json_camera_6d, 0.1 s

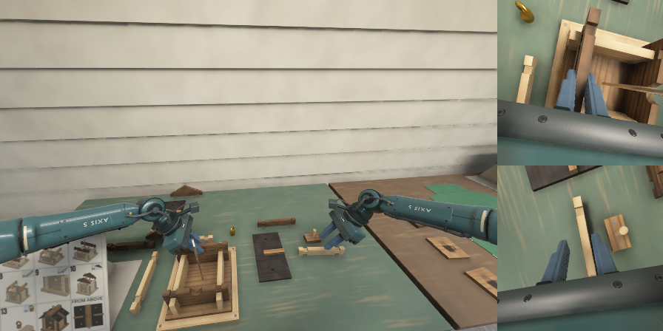R 271 266 584, -50 76 41, -2 -49 87, 32. L -160 267 544, 50 73 47, 11 48 -87, 13. Base. Head -7 30. Camera 600, 0 -87 -50
{"right": {"position": [0.271, 0.266, 0.584], "rotation": [-0.865, -0.427, -0.262, -0.023, -0.489, 0.872], "gripper": 0.032}, "left": {"position": [-0.160, 0.267, 0.544], "rotation": [0.859, -0.487, -0.159, 0.113, 0.483, -0.868], "gripper": 0.013}, "base": [0.000, 0.000, 0.000], "head": [-0.119, 0.518]}

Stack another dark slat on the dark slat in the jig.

{"right": {"position": [0.271, 0.265, 0.584], "rotation": [-0.865, -0.427, -0.262, -0.023, -0.489, 0.872], "gripper": 0.032}, "left": {"position": [-0.160, 0.269, 0.545], "rotation": [0.860, -0.483, -0.161, 0.110, 0.485, -0.867], "gripper": 0.000}, "base": [0.000, 0.000, 0.000], "head": [-0.119, 0.518]}
